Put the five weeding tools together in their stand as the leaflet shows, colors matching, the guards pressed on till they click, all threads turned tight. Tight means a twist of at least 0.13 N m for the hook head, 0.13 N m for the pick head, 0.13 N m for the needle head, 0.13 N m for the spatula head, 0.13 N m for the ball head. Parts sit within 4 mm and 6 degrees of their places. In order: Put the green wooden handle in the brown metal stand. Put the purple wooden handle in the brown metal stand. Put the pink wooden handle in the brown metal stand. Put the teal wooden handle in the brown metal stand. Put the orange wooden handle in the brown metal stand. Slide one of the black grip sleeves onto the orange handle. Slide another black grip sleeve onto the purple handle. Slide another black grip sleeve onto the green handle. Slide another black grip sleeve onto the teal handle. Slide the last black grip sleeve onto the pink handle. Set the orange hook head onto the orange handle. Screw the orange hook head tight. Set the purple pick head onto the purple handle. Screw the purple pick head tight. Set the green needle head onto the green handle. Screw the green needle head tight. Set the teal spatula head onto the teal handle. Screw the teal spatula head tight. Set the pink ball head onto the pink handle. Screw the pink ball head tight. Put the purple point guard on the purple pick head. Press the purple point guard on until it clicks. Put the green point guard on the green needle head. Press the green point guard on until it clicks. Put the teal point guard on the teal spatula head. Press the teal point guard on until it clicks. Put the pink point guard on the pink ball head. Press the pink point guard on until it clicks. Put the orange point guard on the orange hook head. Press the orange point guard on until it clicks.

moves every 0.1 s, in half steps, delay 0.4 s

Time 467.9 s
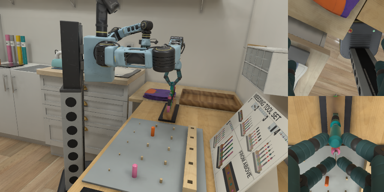C517 R542564529500600500597500476013t519485631i519514631m481509629r481492629e519523458 L503541624500600500520500402112t519566631i519434631m481434631r481566631e443506667

R497512498
R498506499
hold
hold
R498502499t500503499i500497499
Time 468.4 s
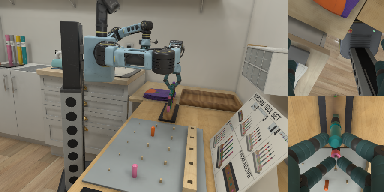C517 R542569529500600500597500476013t519485631i519514631m481509629r481492629e519525457 L503541624500600500520500402112t519566631i519434631m481434631r481566631e443506667

Rt500501500i500499500
Rt500499500i500501500m500501500r500499500
R498496499t500496500i500503500m500504500r500496500
R498476499t500496500i500504500m500504500r500496500
R497458498t500505500i500495500m500499502r500501502
R497460498t500505500i500495500m500499502r500501502
R497476498t500505500i500495500r500502501
R498492499t500505500i500495500m500496500r500504500
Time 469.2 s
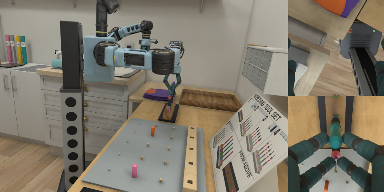C517 R542570529500600500597500476016t519483631i519516631m481510629r481491629e519525457 L503541624500600500520500402112t519566631i519434631m481434631r481566631e443506667

R500500497t500505500i500495500m500495500r500505500
Rt500505500i500495500m500495500
R498504499t500505500i500495500m500496500r500503500
R498506499t500501499i500498499m500498499r500502499
R498512499t500506498i500491496m500490496r500510496
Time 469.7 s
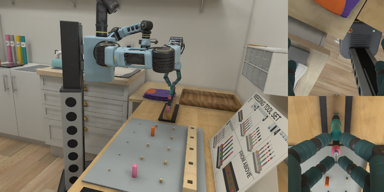C517 R542564529500600500597500476007t519488631i519511631m481510631r481491631e519523457 L503541624500600500520500402112t519566631i519434631m481434631r481566631e443506667

R498518499t500510495i500484491m500483491r500518491
R497524498i500484492
R497526498t500505498i500491496m500490496r500510496
R500528497m500491496r500509496
Ri500491497
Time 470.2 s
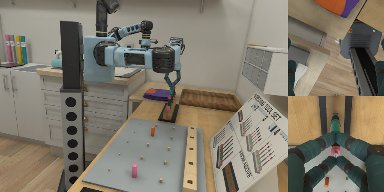C517 R542565529500600500597500476000t519493631i519506631m481506631r481494631e519524457 L503541624500600500520500402112t519566631i519434631m481434631r481566631e443506667

R501524498
R500510497
R500496497i500491497r500509496
R500492497t500501499i500496498m500496497r500504497e503488507
R500490497t500493500i500506500m500505499r500494499
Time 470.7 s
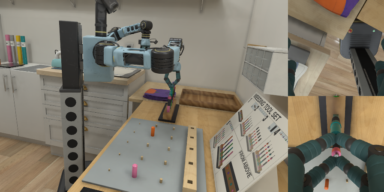C517 R542566529501600502597499476000t519494630i519507630m481506631r481495631e519524457 L503541624500600500520500402112t519566631i519434631m481434631r481566631e443506667

Rt500488501i500512501m500512500r500487500
R496492499i500512501m500512500
R497498500
R498506499m500504500r500496500
R498520499
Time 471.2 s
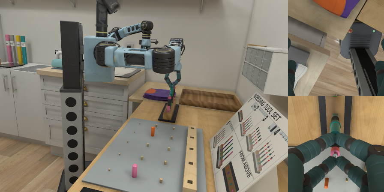C517 R543565529500600501597500476000t519492630i519507630m481507631r481493631e519524457 L504541624500600500520500402112t519566631i519434631m481434631r481566631e443507667

R498532499t500505500i500495500m500496500r500505500
R498530499i500495500r500505500
R498520499m500495500
Rt500504498i500494498m500495498r500505498
R498506499t500506497i500489495m500491496r500509496
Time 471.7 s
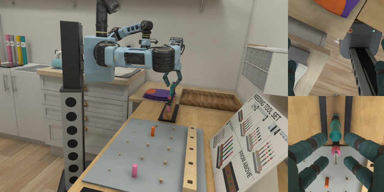C517 R542566529500600500597500476021t519481631i519518631m481519631r481481631e519523457 L503541624500600500520500402112t519566631i519434631m481434631r481566631e443506667

R498502499i500490496
R498498499t500506498m500495498r500505498
R498492499m500497499r500503499
R498486499i500490496
R498480499m500498500
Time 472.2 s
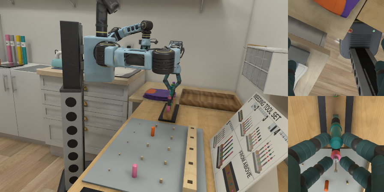C517 R542569529500600500597500476011t519486630i519514631m481511629r481489630e519525457 L503541624500600500520500402112t519566631i519434631m481434631r481566631e443506667

R497480498
R497484498i500491497m500499500r500501500
Ri500492497
Rt500505498m500501500r500501500
Rt500504499i500493497r500500501
